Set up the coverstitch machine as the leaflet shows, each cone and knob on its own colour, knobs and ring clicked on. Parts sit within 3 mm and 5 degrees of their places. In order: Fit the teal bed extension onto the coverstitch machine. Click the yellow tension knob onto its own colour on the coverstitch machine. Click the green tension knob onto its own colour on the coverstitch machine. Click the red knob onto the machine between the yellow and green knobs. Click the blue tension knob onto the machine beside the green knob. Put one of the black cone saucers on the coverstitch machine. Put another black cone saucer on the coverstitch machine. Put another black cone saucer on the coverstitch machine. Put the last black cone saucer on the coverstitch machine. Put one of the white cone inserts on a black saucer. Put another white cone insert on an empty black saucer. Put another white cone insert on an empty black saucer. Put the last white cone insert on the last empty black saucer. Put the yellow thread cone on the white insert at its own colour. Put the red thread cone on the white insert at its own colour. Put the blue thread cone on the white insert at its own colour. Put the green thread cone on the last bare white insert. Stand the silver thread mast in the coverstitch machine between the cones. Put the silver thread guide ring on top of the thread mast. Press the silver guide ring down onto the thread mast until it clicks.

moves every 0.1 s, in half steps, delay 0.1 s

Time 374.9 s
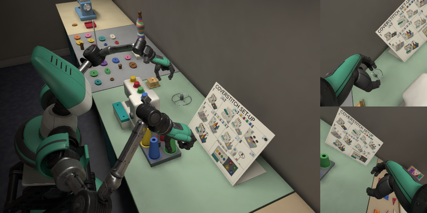C539 R520670402500600500596500529045t515517624i524577626m506577625r490541566l479540559e451679352 L513684537510599501402511486038t515480624i524427626m506427626r490460566l478461559e416671575

B511514455
B506508473
hold
hold
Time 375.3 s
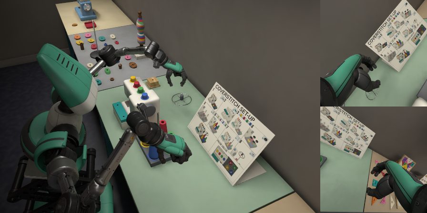C539 R515670390500600500599500516045t515517624i524577626m506577625r490541566l479540559e440679349 L526685524510599500401510499038t515480624i524427626m506427626r490460566l478461559e434671574

hold
hold
hold
L503514515500496500500
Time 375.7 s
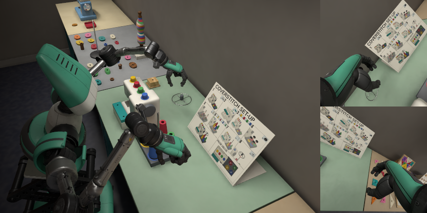C539 R514670389500600500599500516045t515517624i524577626m506577625r490541566l479540559e440679349 L526684524511599500401511499038t515480624i524427626m506427626r490460566l478461559e434670574

L507528532500492503500
L511544549500488503500
L514552558500486503500
L516562568499484504500
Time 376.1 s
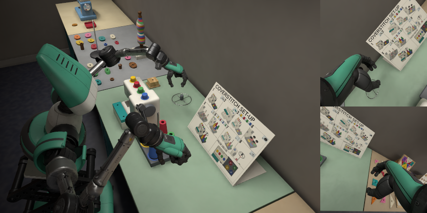C539 R514670389500600500599500516045t515517624i524577626m506577625r490541566l479540559e440679349 L527688528509600500401509495038t515480624i524427626m506427626r490460566l478461559e433673576

L518566575499482504500
L520570579499482504500e489524517
L518572581500480506500e488520514
L520574582500480506500
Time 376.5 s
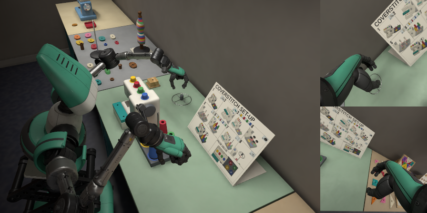C539 R514670389500600500599500516045t515517624i524577626m506577625r490541566l479540559e440679349 L531702544506600500402506482038t515480624i524427626m506427626r490460566l478461559e431679580

L518574581500480503500
L518572578500482503500
L518564575499482504500
L515556563499484504500
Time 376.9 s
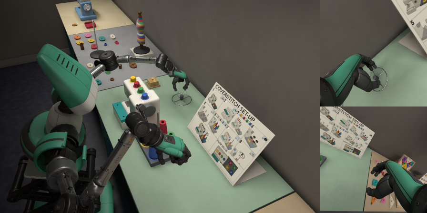C539 R514670389500600500599500516045t515517624i524577626m506577625r490541566l479540559e440679349 L534718560503600501405503469038t515480624i524427626m506427626r490460566l478461559e430684582

L513548553500486503500
L509538542502490501500
L507528532500492500500
L503516518
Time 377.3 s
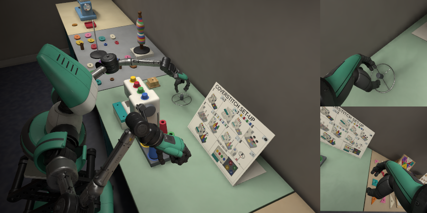C539 R514670389500600500599500516045t515517624i524577626m506577625r490541566l479540559e440679349 L537727571500600500408500460038t515480624i524427626m506427626r490460566l478461559e431687582

hold
hold
hold
hold
L503518505e501496498
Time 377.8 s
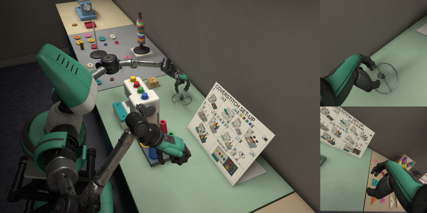C539 R514670389500600500599500516045t515517624i524577626m506577625r490541566l479540559e440679349 L538730574500600500409500458038t515480624i524427626m506427626r490460566l478461559e431688582

L508536509e505504497
L506548508
L503550505
L500542503
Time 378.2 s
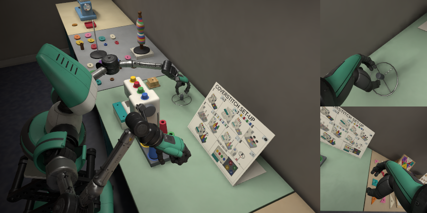C539 R514670389500600500599500516045t515517624i524577626m506577625r490541566l479540559e440679349 L539736575500600500409500458038t515480624i524427626m506427626r490460566l478461559e432689581

L500530503
L500516500
hold
hold
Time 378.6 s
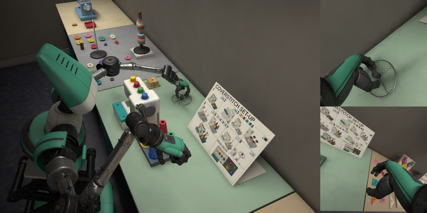C539 R514670389500600500599500516045t515517624i524577626m506577625r490541566l479540559e440679349 L539742576500600500409500458038t515480624i524427626m506427626r490460566l478461559e432692581

hold
Lt500494500i500506500m500506500
hold
Li500506500m500506500
Lt500496500i500506500m500506500
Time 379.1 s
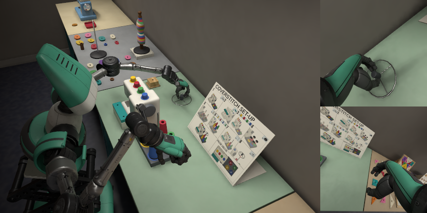C539 R514670389500600500599500516045t515517624i524577626m506577625r490541566l479540559e440679349 L539743576500600500409500458028t515475624i524432626m506432626r490460566l478461559e432692581

Lt500496500i500506500m500506500
Lt500496500i500506500m500506500
Lt500495500i500506500m500506500
Lt500495500i500506500m500506500
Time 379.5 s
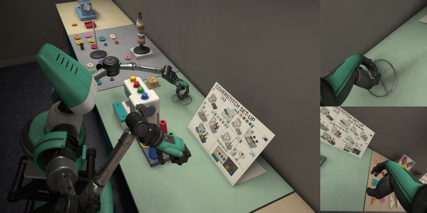C539 R514670389500600500599500516045t515517624i524577626m506577625r490541566l479540559e440679349 L539743576500600500409500458018t515471625i524438626m506438626r490460566l478461559e432692581

Lt500499499i500502499m500502499
Lt501492498i499504499m500503498r500500499
Lt502485495i499506497m499506496r500500497l501499498
Lt502481494i498508497m499508496
Lr500500497l501499497
